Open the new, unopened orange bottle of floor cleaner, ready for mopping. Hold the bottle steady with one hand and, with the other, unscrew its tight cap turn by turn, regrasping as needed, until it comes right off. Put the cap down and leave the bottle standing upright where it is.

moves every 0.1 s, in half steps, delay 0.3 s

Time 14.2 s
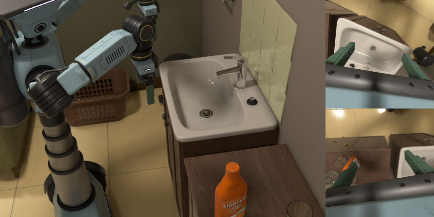C538 R474684502500600500468500595110e417651458 L475689609501600500469501595110e416650653

hold
R500504500 L500504500
R500512500e500512500 L500512500e500512500
R500526500e500526500 L500526500e500526500
R500538500e500538500 L500538500e500538500
R500546500e502544499 L500546500e501544502
R500552500e500546497 L500552500e501546504
R500546500e500544497 L500546500e501542502
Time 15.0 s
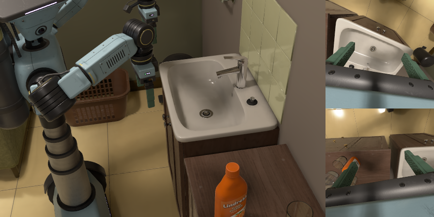C538 R474689502500600500468500595110e417654458 L475693609501600500469501595110e416653653

R500540500e500540500 L500540500e500540500
R500540500e500540500 L500538500e500540500
R500538500e500538500 L500538500e499540498
R500538500e500540500 L500538500e499540498
R500538500e500540500 L500540500e499540498
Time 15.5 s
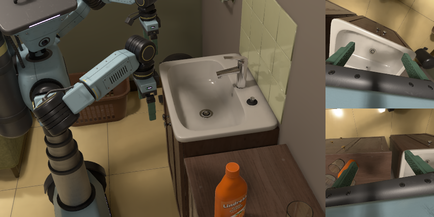C538 R474700502500600500468500595110e418666458 L475705609501600500469501595110e417664654

R500540500e500540500 L500540500e500540500
R500542500e500540500 L500540500e500540500
R500542500e500540500 L500542500e500542500
R500540500e500542500 L500542500e500542500
R500540500e500540500 L500540500e500542500
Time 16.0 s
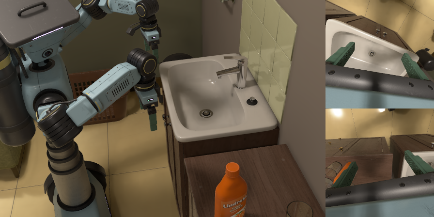C538 R474713502500600500468500595110e418677458 L475717609501600500469501595110e417676654

R500536500e500538500 L500536500e499540498
R500528500e498534504 L500528500e499536496
R500516500e500522503 L500516500e498524494
hold
hold
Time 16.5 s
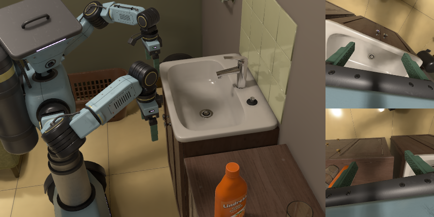C538 R474723502500600500468500595110e418688458 L475728609501600500469501595110e417687654

hold
hold
hold
R509498488504512502470 L503506480498506491500
R520494477510524503500 L508510458495512484500
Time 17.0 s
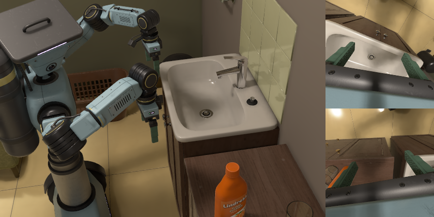C538 R474724502500600500468500595110e417691458 L475729609501600500469501595110e416690653

R525494470514532505500 L513512447494516476500
R524494472514534505500 L513514445494520472500
R522492473512534506500 L514512446492520470500
R522492476512534506500 L514510449492520470500e495496506
R520494477514534505500 L512510450492520470500e493494508
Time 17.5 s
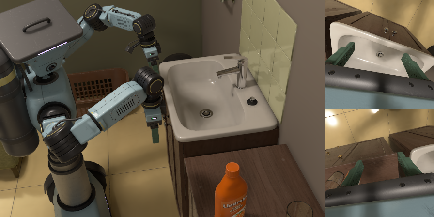C538 R478723498498600506483493598080e418692458 L476731601511599497477506597110e416690653

R520494477512536503500 L512508453492520470500e496498508
R520492480512536503500 L510508454492520470500e499502508
R520494480514534505500 L511508456492522470500e500504510
R520494480514534505500 L509508455492522473500e500504507
R520494480512534506500 L509506455492520473500
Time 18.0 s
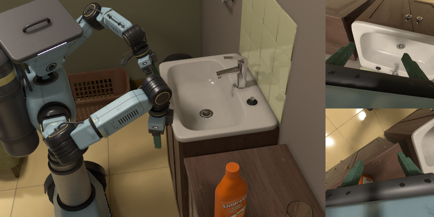C538 R484721491499598521520480596080e419693457 L480733586539591484501516599110e415689655

R520494480512534506500 L509506455492520470500
R519494483514534505500 L510506457492520470500
R519494483514534505500 L509504455492520470500
R518492481514534505500 L509504455492520470500
R518492481512534503500 L507506454492520470500
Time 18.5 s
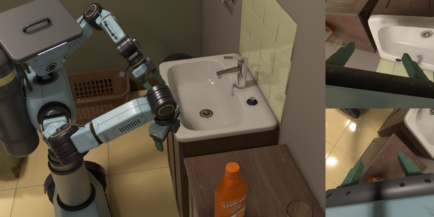C538 R490719485502594533551470581080e420694457 L483735574557576469526519595110e416690656

R520494480512536503500 L506506452492522470500
R519494483514536505500 L506506452492522470500e515522493
R519494483514534505500 L506506452492520470500
R520494480512534506500 L504504449492520470500
R520494480512534506500 L504506446492520470500
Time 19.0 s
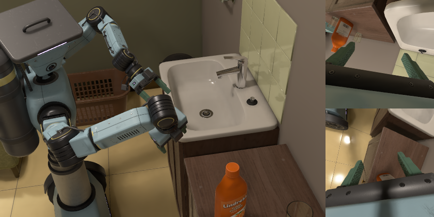C538 R495717480511590543575464555080e420696456 L485737561568555452549515586110e418694656

R519494483514534505500 L506506445494520472500
R518494481514534505500 L506506445492518473500
R520494480514534505500 L503506452494516479500
R520494480514534505500 L504504466496510485500e514534482
R520492480512536503500 L503502480498504491500
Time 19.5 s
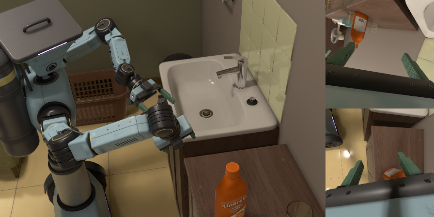C538 R500715475522584549590463523080e420697456 L486738547569533436567505574110e425707653

R520492480511536504500
R520494480512534506500
R521494479514534505500
R522494476514534505500
R522492476514534505500
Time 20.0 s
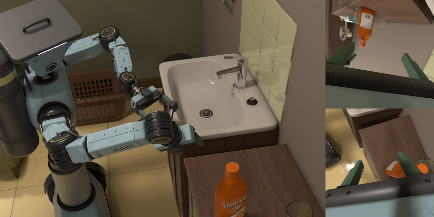C538 R506713469535580549594467487080e419698455 L487739540568525431572500570110e429716649

R520492477514534505500
R520494477512534503500
R523494474511536504500
R523494474512536506500
R523494474514534505500
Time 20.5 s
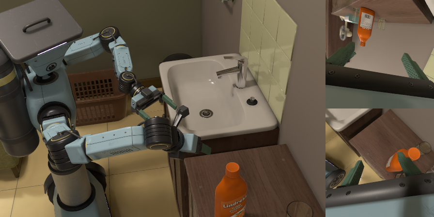C538 R512711463547575546585475454080e419697455 L487739540568525431572500570110e429716649

R525496473514534505500
R528498474514534505500
R530498474512536503500
R532502473512536503500
R534506476514534505500
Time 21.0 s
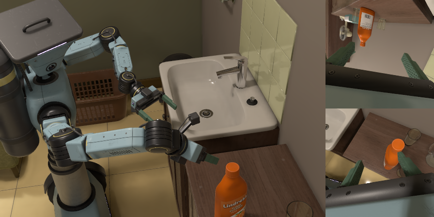C538 R518710456557573539568485428080e420696456 L487739540568525431571500570110e429716649

R533512484511530504500 L500500500
R528516494508524504500
R514512499504514502500
hold
hold
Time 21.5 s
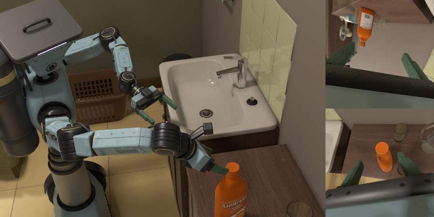C538 R527712450565571527540499408080e424694459 L487739540568525431571500570110e429716649

hold
R510510503500500500486
R520522507
R530534510
R534540512
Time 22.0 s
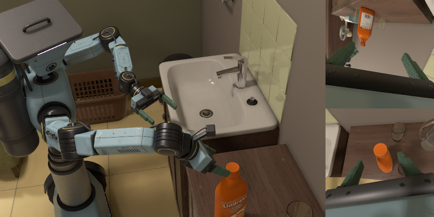C538 R528713450565571525536500407080e425694460 L487739540568525431572500570110e429716649

R534538512
R530534510
R523526507
R516518505
R508508504
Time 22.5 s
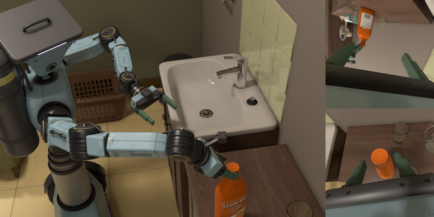C538 R537722453565571526536500407066e431697462 L487739540568525431571500570110e429716649

hold
R500500500
R500500500500500500460
R500500500500500500460
R500500500500500500460
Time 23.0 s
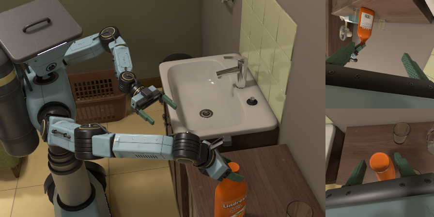C538 R540726454565571526536500407066e434699463 L487739540568525431571500570110e429716649

R500500500500500500460
R500502500500498500490
R500502500500500500490
R500502500500500500490
hold
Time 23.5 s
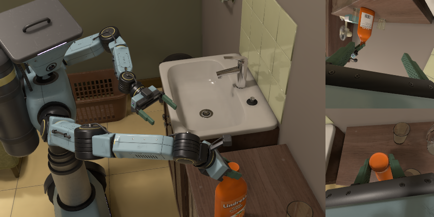C538 R540726454565571526536500407040e434699463 L487739540568525431572500570110e429716649

hold
hold
hold
R500490500
R500480500
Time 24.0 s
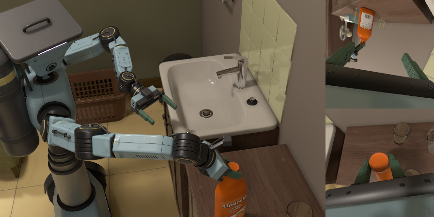C538 R540726454565571526537500407040e434699463 L487739540568525431572500570110e429716649

R500468503
R498460504
R498470504
R497482500
hold
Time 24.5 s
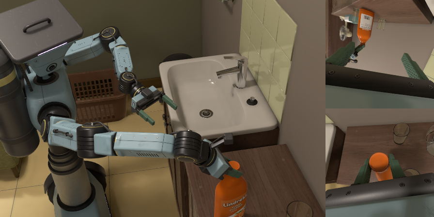C538 R540724454564572526537500407040e435699465 L487740540568525431571500570110e429716649

hold
hold
hold
R497492500
hold
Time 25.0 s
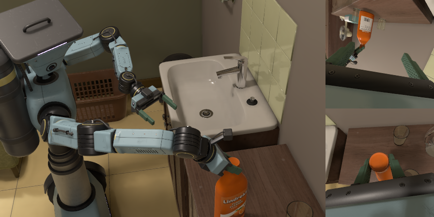C538 R540721454565572526537500407040e436698466 L487739540568525431572500570110e429716649

hold
hold
R493492513500504497500 L500496497
R486492528500510497500 L502494493
R477490543502516499500 L501494494
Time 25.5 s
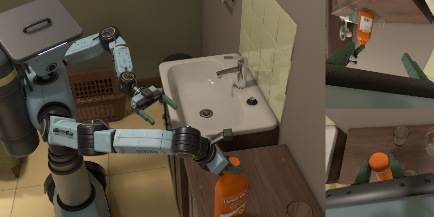C538 R540721454565571526537500407040e436698466 L487739540568525431572500570110e429716649

R473492551500520500500
R471490560500526500500
R469488564502530499500
R466490564502534499500
R465492560500536500500e469424564
